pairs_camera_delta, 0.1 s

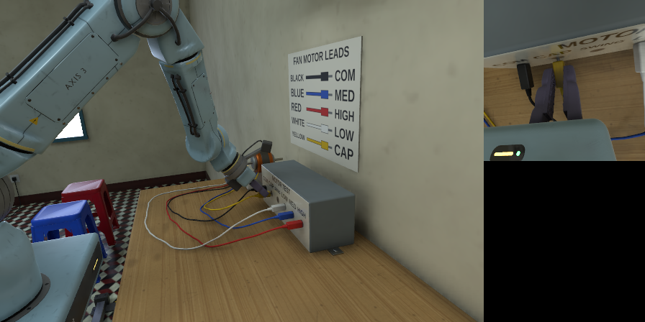R 54 78 784, 70 63 34, 25 24 -94, 11. Camera 342, -7 -96 -26

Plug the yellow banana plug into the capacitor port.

position x=+10 y=+0 z=+3 rotation rx=+0.1 ry=+0.2 rz=-0.3 grip=-11
